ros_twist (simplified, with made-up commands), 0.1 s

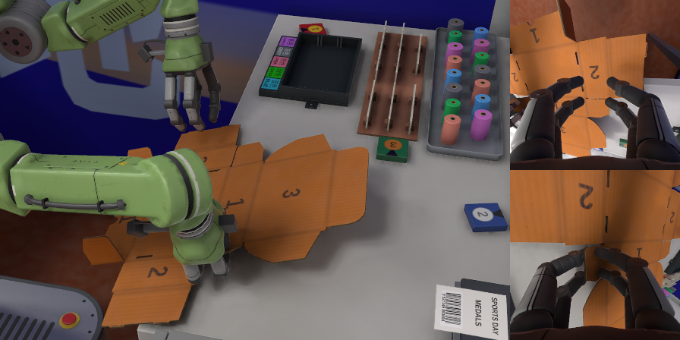R 596 -143 50, 2 46 -89, -22 87 44, 2, tips 19 -11 143, 18 7 143, -18 12 144, -18 -5 144. L 490 150 71, 19 -29 -94, 18 95 -26, 33, tips 18 24 146, 18 -24 146, -18 -24 146, -18 25 147. Base. Camera 817 -840 805, -17 75 -63, 98 21 -1

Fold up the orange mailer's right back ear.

right_twist: {linear: {x: 0.000, y: 0.000, z: 0.000}, angular: {x: 0.00, y: 0.00, z: 0.00}}
right_gripper: {position: 0.000}
right_thumb: {thumb_x: 0.000, thumb_y: 0.000, thumb_z: 0.000}
right_index: {index_x: 0.000, index_y: 0.000, index_z: 0.000}
right_middle: {middle_x: 0.000, middle_y: 0.000, middle_z: 0.000}
right_ring: {ring_x: 0.000, ring_y: 0.000, ring_z: 0.000}
left_twist: {linear: {x: 0.204, y: 0.031, z: -0.022}, angular: {x: -0.37, y: 0.19, z: -0.35}}
left_gripper: {position: 0.033}
left_thumb: {thumb_x: 0.000, thumb_y: 0.000, thumb_z: 0.000}
left_index: {index_x: 0.000, index_y: 0.000, index_z: 0.000}
left_middle: {middle_x: 0.000, middle_y: 0.000, middle_z: 0.000}
left_ring: {ring_x: 0.000, ring_y: 0.000, ring_z: 0.000}
cmd_vel: {linear: {x: 0.000, y: 0.000}, angular: {z: 0.00}}
